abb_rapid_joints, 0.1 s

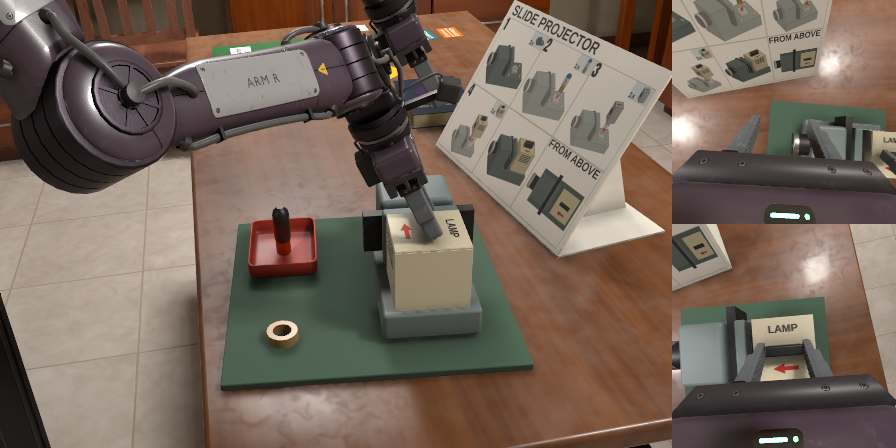R joints 29 12 -59 76 -26 -66 -96, 516 9 164, 41 0 -91, 0 -100 0, 49. L joints 12 28 -14 92 -49 -60 -113, 561 244 237, 45 0 -89, 0 -100 0, 63. Torso joints 944. Base. Camera 383 -789 639, 2 86 -51, 100 -5 -4
T_ROB_R: MoveAbsJ [29.1,12.2,-59.5,76.4,-26.5,-66.0,-96.0], vmax, fine, tool0;
T_ROB_R: g_MoveTo 49.1;
T_ROB_L: MoveAbsJ [11.9,27.6,-13.9,92.4,-48.5,-60.4,-113.3], vmax, fine, tool0;
T_ROB_L: g_MoveTo 62.7;
Set_torso [944.4];
Set_base [0.0,0.0,0.0];

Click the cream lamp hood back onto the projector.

T_ROB_R: MoveAbsJ [29.1,12.1,-59.5,76.3,-26.5,-66.0,-96.0], vmax, fine, tool0;
T_ROB_R: g_MoveTo 74.3;
T_ROB_L: MoveAbsJ [11.9,27.6,-14.0,92.3,-48.5,-60.4,-113.3], vmax, fine, tool0;
Set_base [-0.1,-0.1,0.0];
